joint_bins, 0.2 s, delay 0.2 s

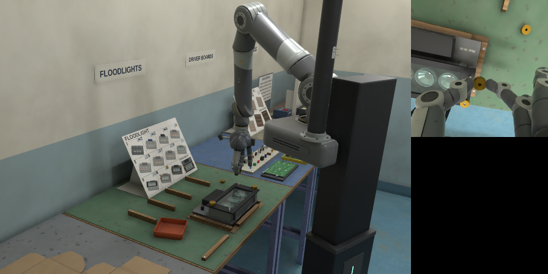R joints -11 50 -16 124 56 16 -4, 471 -26 144, 1 0 -100, 54 -84 1, 19, tips 0 -22 176, 30 105 172, 0 21 178, -30 94 177. Torso joints 989. Base. Camera -789 1114 830, 76 -57 -31, -59 -81 4

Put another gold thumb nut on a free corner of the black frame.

129 126 130 130 129 126 128 8 128 128 128 128 128 128 128 128 128 128 128 128 128 128 128 128
